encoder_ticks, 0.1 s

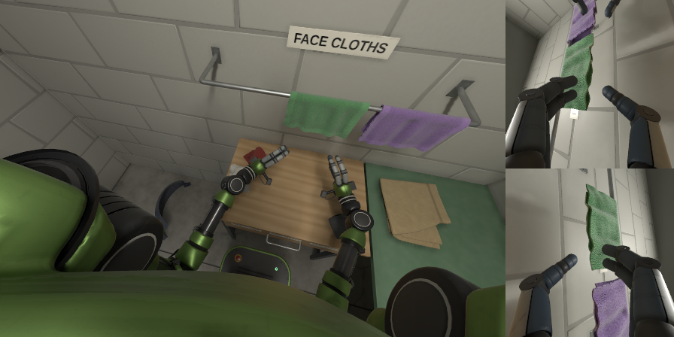R joints 19 -18 112 80 -43 -100, 519 -185 1074, 65 53 54, -64 0 77, 36, tips 0 -27 145, 12 26 146, -12 26 146. L joints -13 -16 113 53 -25 -80, 517 -1 1074, 54 -71 46, 64 -1 -77, 36, tips 0 27 145, 12 -26 146, -12 -26 146. Torso joints 648. Base. Head 14 60. Camera 96 17 1637, 49 12 -87, 24 -97 0
2260,1839,3323,2957,1555,906,36,0,-27,145,12,26,146,-12,26,146,1897,1868,3337,2651,1759,1135,36,0,27,145,12,-26,146,-12,-26,146,648,0,0,2048,2207,2730

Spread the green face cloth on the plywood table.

2257,1847,3316,2963,1559,902,36,0,-27,145,12,26,146,-12,26,146,1900,1875,3332,2655,1759,1128,36,0,27,145,12,-26,146,-12,-26,146,648,0,0,2048,2207,2730
